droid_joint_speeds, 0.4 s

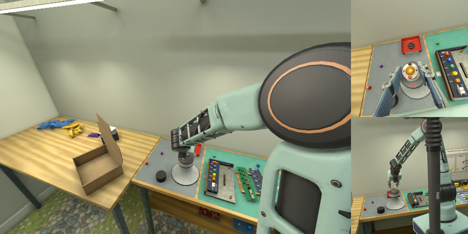R joints 15 14 41 127 -82 30 -77, 548 109 186, 65 -11 -75, -17 -99 0, 45. Torso joints 329. Camera 11 140 673, 88 4 -47, 5 -100 0

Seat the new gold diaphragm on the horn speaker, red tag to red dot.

[0.09, 0.02, 0.10, 0.01, -0.04, 0.03, 0.03, 0.70, -0.001]
